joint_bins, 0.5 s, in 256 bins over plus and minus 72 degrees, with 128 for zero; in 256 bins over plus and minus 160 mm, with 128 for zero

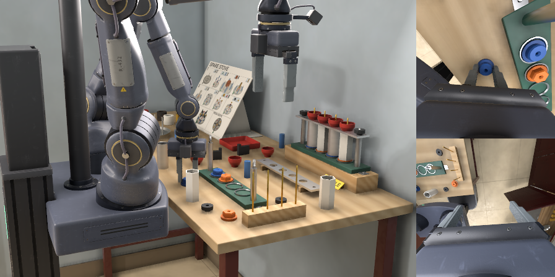R joints 29 -10 7 86 -17 96 -25, 294 -422 367, 0 0 -100, 0 -100 0, 110. L joints -58 44 -34 131 14 22 77, 298 67 21, 0 0 -100, 87 -49 0, 33. Torso joints 506. Base. Camera -245 -1334 549, 39 89 -26, 92 -40 0

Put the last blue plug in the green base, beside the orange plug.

128 128 128 128 128 128 128 255 126 127 127 127 127 130 129 0 128 128 128 128
